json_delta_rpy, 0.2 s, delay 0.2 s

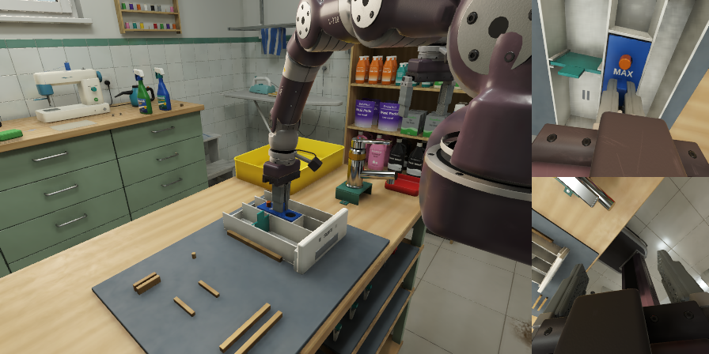R 267 -333 307, 1 0 -100, -65 -76 -1, 94. L 498 -46 82, 0 8 -100, -1 -100 -8, 11. Base. Camera 59 506 473, 61 -69 -40, -76 -65 -3

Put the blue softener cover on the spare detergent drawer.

{"right": {"position": {"x": 0.2, "y": -0.3, "z": -0.1}}, "left": {"position": {"x": 0.2, "y": 0.5, "z": -2.3}, "rotation": {"roll": -0.7, "pitch": 0.0, "yaw": 0.0}, "grip": 0.00}}
